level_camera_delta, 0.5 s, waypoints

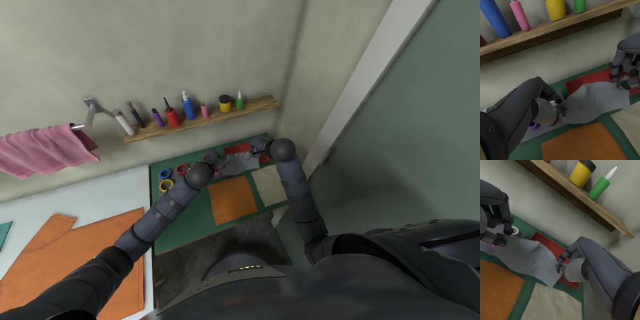R 57 537 417, -13 99 11, -28 -14 95, 0, tips 13 48 121, 16 61 124, 6 45 62, -10 43 55, -22 42 51. L -73 554 385, 34 91 25, 34 13 -93, 0, tips 16 -39 123, 17 -54 124, 6 -45 63, -10 -44 55, -22 -42 50. Base. Camera 653, 0 81 59, 100 0 0

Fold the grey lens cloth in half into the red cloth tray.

R519503528505500501500t503508497i501490497m500500500r500501500l501500501 L519502527504497501500t501489496i502511496m500500500r500500500l500500500 B500500500
